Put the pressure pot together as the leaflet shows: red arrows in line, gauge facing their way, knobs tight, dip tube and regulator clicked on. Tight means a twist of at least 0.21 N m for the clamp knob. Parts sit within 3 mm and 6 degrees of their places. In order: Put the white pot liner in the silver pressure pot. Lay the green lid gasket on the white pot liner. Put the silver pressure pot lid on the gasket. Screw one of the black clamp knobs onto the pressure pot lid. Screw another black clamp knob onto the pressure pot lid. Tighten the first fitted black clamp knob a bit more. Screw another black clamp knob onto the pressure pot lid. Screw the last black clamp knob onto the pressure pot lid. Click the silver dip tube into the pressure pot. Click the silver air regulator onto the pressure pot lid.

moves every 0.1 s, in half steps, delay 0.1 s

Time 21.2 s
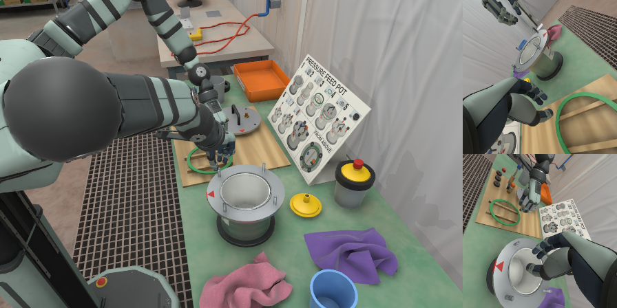C540 R488623392500600499540501591019t513523604i520554605m505555605r491534555e462537311 L482647451500600500448500586017t513475604i520446605m505446605r492466555e436540474

R483542591502464499500 L460542586500530500500
R483544591502462499500 L461546580500528500500
R482542589502464499500e515554589 L464552572500526500500
R484544588500464500500e507556588 L473556553503520500500
R484548585500464500500 L485552527
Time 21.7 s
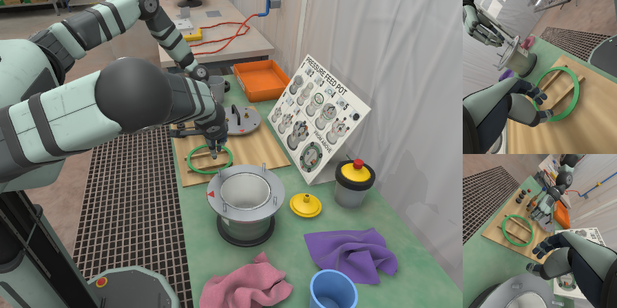C540 R483635417500600499507501600019t513524604i520555605m505555605r491534555e468548335 L472660474500600499473501596020t513477604i520445605m505445605r492466556e434556484

R484558578502464499500 L494538505
R485570566502470499500e489584581 L498518497
R489584551502480499500
R491592534 L499498496500500500500
R495588519502498499500
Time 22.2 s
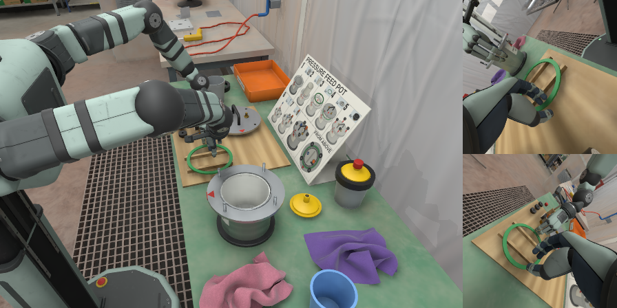C540 R480653438500600500478500598019t513524604i520555605m505555605r491534555e466567357 L471669478500600500477500597020t513477604i520445605m505445605r492466556e435564485

R496570508
R497546500
R498520497 L498496497
R498504497
hold
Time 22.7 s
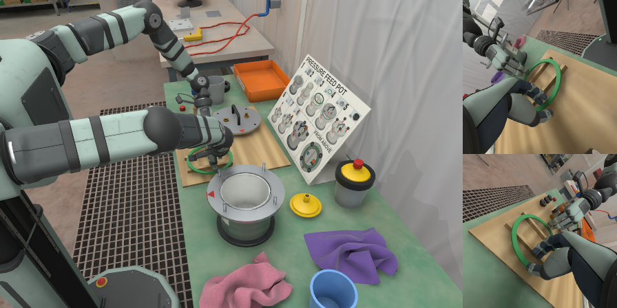C540 R479669441500600500477500597019t513524604i520555605m505555605r491534555e462580363 L471669477500600500477500597020t513477604i520445605m505445605r492466556e435564485

hold
hold
hold
R501498494 L499498496
hold
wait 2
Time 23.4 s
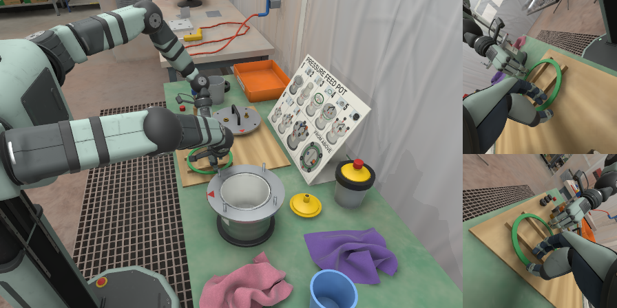C540 R480669440500600500478500597019t513524604i520555605m505555605r491534555e462580363 L471669477500600500477500597020t513477604i520445605m505445605r492466556e435564485

R494478495500502500500 L501478494500502500500
R491462492500506500500 L507460492500508500500
R489462488500518500500 L512460489500518500500
R486474485500528500500 L514472489500528500500
R482486483500532500500 L519486488500530500500
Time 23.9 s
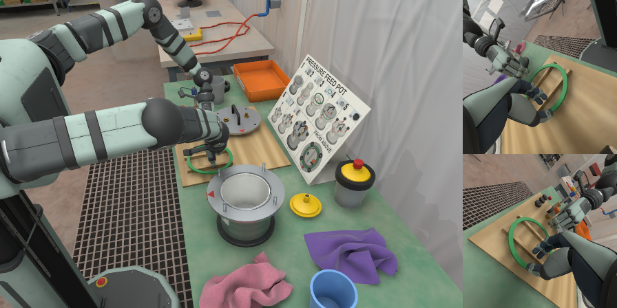C540 R478663439500600500487500599019t513524604i520555605m505555605r491534555e465574360 L473662476500600500487500599020t513477604i520445605m505445605r492466556e436560484

R482500483500528500500e510498480 L520502487500528500500
R486520488500518500500e504520489 L514522492500518500500
R492534493 L505534496
R498526497 L499524498
L496508498
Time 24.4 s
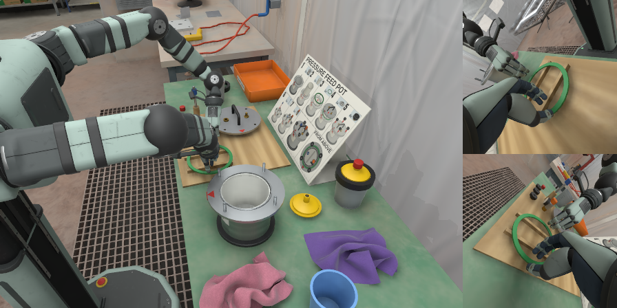C540 R475666436500600500504500600019t513524604i520555605m505555605r491534555e466575355 L477666474500600500503500600020t513477604i520445605m505445605r492466556e439567481

hold
hold
hold
hold
R492514509 L497514500
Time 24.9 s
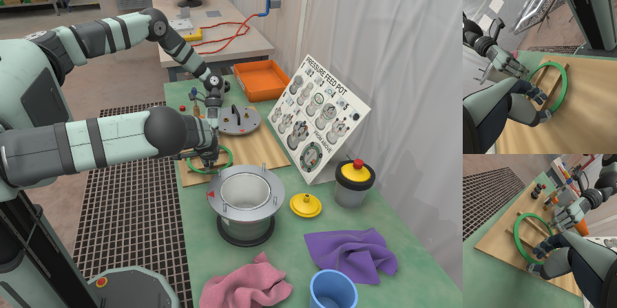C540 R475667436500600500503500600019t513524604i520555605m505555605r491534555e466576356 L477667474500600500503500600020t513477604i520445605m505445605r492466556e439568481

R488528517 L496528498502500499500
R490536513 L496532498
R495532504 L499526498
R496520498 L498516497
L498504497
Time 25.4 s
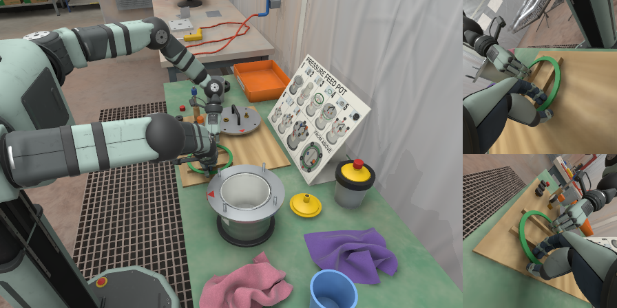C540 R474675439500600500503500600019t513524604i520555605m505555605r491534555e464582359 L476674474500600500503500600020t513477604i520445605m505445605r492466556e439574481

hold
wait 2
Rt500502500i500499500m500498500 Lt500499500i500501500m500501500
Rt500505500i500496500m500495500 Lt500496500i500504500m500504500
hold
Rt500505500i500495500m500495500 Lt500496500i500505500m500505500
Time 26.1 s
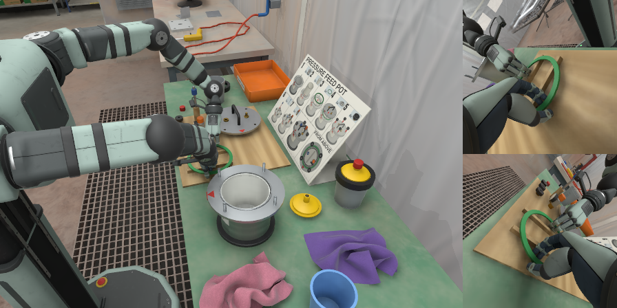C540 R474675439500600500503500600017t513525604i520554605m505554605r491534555e464582360 L476674474500600500503500600019t513476604i520445605m505445605r492466556e439575481

Rt500502500i500497500m500499500 Lt500497500i500505500m500505500
Rt500504499m500498499 Lt500497500
Rt500508497i499497499m500496498r500500498 Lt500501500i500501500m501500500
Rt501511496i499496498m500495497 Lt500496499i500501499m500501499r500500499
Rt501509497m500495498r500500497 Lt501492497i499503498m500503498r500500497
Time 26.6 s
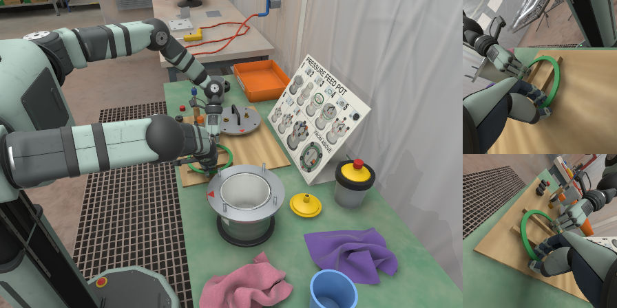C540 R474675439500600500503500600007t513530604i520549605m505549605r491534555e464582360 L476674474500600500503500600009t513473604i520452605m505451605r492466556e439575481

Rt501507498i500497499 Lt501489496i499504498m499504498
Rr500500498 Lt501490497
Rr500500498 Lm500504498r500500498
Rt500504499m500499500r500500498 Lr500500498
Rr500500498 Lm500501500r500500498
